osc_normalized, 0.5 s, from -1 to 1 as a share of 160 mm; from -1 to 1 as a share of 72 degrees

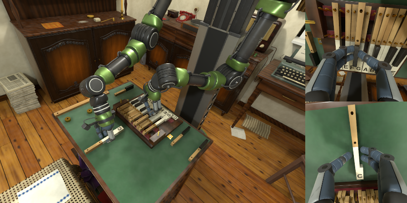R 673 -22 806, 5 0 -100, 0 -100 0, 21, tips 0 -19 145, 12 18 147, -12 18 147. L 443 20 852, -1 8 -100, -1 -100 -8, 6, tips 0 12 144, 12 -11 146, -12 -11 146. Base. Camera 869 364 1397, -58 -47 -66, -70 71 11

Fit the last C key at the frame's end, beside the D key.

[0.001, -0.001, -0.017, 0.000, 0.000, 0.000, 0.68, 0.000, 0.000, 0.000, 0.000, 0.000, 0.000, 0.000, 0.000, 0.000, 0.001, -0.002, -0.063, 0.000, 0.000, 0.000, 1.00, 0.000, 0.000, 0.000, 0.000, 0.000, 0.000, 0.000, 0.000, 0.000, 0.000, 0.000, 0.000]
